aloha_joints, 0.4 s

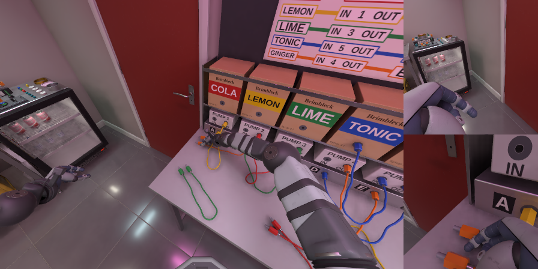R joints 91 3 35 49 3 -6 25, 696 -4 20, 6 73 -68, 92 -31 -25, 17, tips 13 19 105, 13 60 106, 5 36 62, -8 34 56. L joints 138 114 67 139 76 29 -3, 402 412 189, 53 -37 -77, -58 -82 0, 16, tips 13 -19 105, 13 -60 105, 6 -36 62, -8 -34 56. Torso joints 812. Base. Head 0 45. Camera 136 2 647, 71 0 -71, 0 -100 0
[2.406, 1.990, 1.171, 2.423, 1.319, 0.505, -0.060, 0.20, 0.013, -0.019, 0.105, 0.013, -0.060, 0.105, 0.006, -0.036, 0.062, -0.008, -0.034, 0.056, 1.580, 0.051, 0.607, 0.849, 0.049, -0.106, 0.430, 0.21, 0.013, 0.019, 0.105, 0.013, 0.060, 0.106, 0.005, 0.036, 0.062, -0.008, 0.034, 0.056, 0.812, 0.000, 0.000, 0.000, 0.001, 0.785]

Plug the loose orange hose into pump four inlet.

[2.406, 1.984, 1.165, 2.418, 1.315, 0.507, -0.060, 0.20, 0.013, -0.019, 0.105, 0.013, -0.059, 0.105, 0.006, -0.036, 0.062, -0.009, -0.034, 0.056, 1.543, 0.041, 0.605, 0.806, 0.037, -0.115, 0.427, 0.21, 0.013, 0.019, 0.105, 0.012, 0.059, 0.106, 0.006, 0.036, 0.062, -0.008, 0.033, 0.056, 0.812, 0.000, 0.000, 0.000, 0.001, 0.785]
